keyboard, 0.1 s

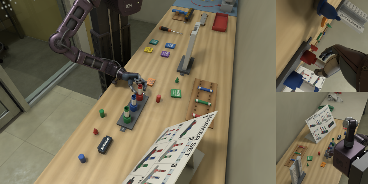R 20 624 602, 40 21 -89, 91 -2 41, 37, tips 12 15 104, 20 64 105, 5 64 105, -9 34 55, -18 33 48. Base. Camera 695, 1 73 69, 100 -2 0

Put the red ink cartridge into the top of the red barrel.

> a2 r4 w4
